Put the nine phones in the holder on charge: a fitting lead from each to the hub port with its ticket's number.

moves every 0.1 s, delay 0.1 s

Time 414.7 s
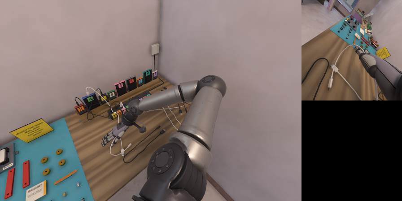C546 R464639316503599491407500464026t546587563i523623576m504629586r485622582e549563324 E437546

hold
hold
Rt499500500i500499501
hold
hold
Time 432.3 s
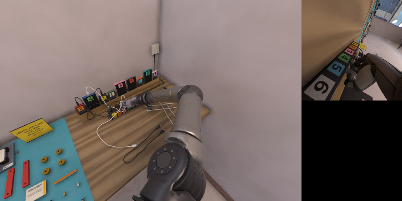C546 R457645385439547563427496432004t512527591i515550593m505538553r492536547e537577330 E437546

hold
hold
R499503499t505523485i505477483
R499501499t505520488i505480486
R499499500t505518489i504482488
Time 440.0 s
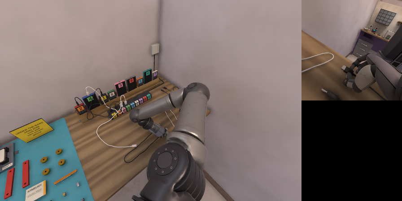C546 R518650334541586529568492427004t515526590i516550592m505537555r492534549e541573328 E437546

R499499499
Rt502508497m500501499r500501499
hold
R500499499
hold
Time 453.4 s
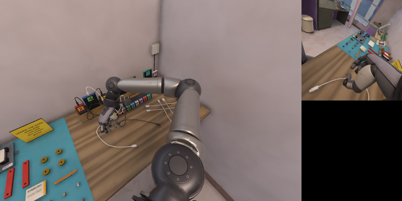C546 R456618319526594479424507435008t514525590i515554592m505536562r492534555e534571331 E437546

hold
hold
hold
hold
hold
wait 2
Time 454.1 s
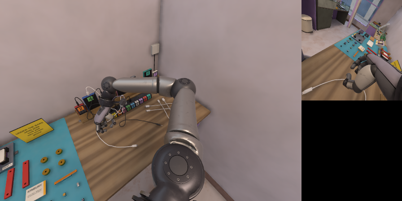C546 R452618319526594479424507436008t514525590i515554592m505536562r492534555e529572333 E437546

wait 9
Re490444497
Re484426494
Re481413490
Re482408485
Re484407479
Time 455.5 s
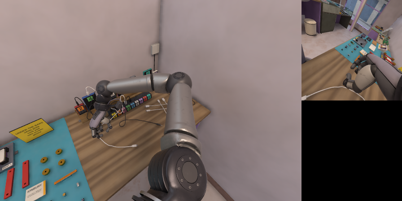C546 R449619312527594478430503429008t514525590i515554592m505536562r492534555e522561333 E437546

Re483414475
Re480427473
Re476446475
Re471464479
Re468471480
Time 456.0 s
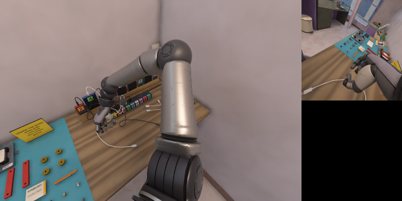C546 R452618319526594480424507436008t514525590i515554592m505536562r492534555e512533324 E437546

Re473479483
hold
hold
hold
hold
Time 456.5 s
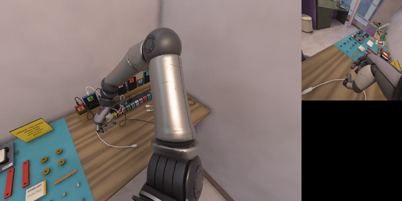C546 R452618319526594480424507436008t514525590i515554592m505536562r492534555e506527319 E437546

hold
hold
B498494497
B494484490
B490472482
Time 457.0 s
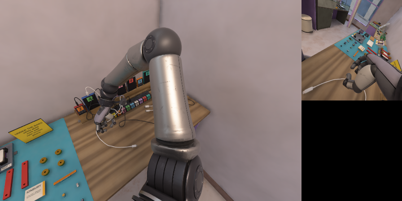C546 R453618320526594480424508436008t514525590i515554592m505536562r492534555e508527321 E437546

B486461475
B483452470
B480446466
B478442463
B478441462
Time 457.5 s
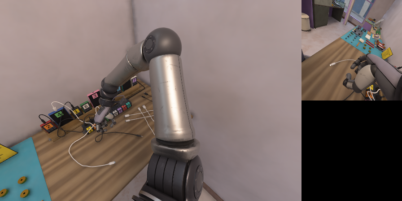C546 R453618319526594479424507436008t514525590i515554592m505536562r492534555e506527319 E437546

B479443463
B480448466
B483455471
B487464477
B491475484
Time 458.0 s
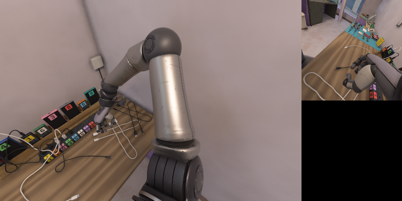C547 R452618319526594479424507436008t514525590i515554592m505536562r492534555e505527318 E437546

B495487491
hold
hold
hold
hold
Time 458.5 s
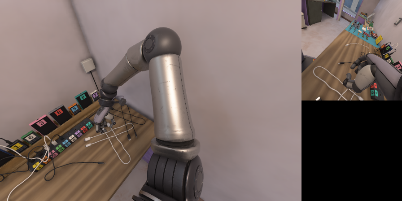C546 R452618319526594480424507436008t514525590i515554592m505536562r492534555e506527320 E437546

hold
hold
hold
hold
E508501
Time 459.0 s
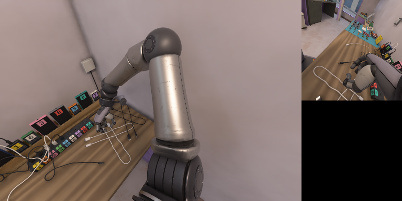C546 R452618319526594480424507436008t514525590i515554592m505536562r492534555e506527319 E437546

E530504
E563509
E596513
E620516
E628517
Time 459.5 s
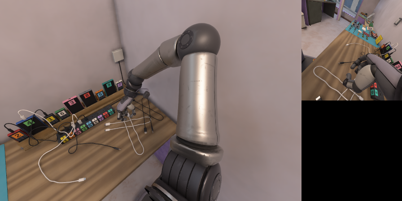C549 R480617329519594473409507459008t514525590i515554592m505536562r492534555e531526314 E453549

E619516
E595513
E560509
hold
hold
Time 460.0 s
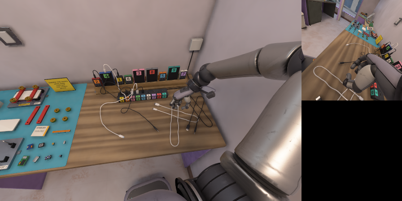C553 R535616326503594467401507513008t514525590i515554592m505536562r492534555e571525286 E484553

hold
hold
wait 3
Re490495503
Re477489506
Re467486509
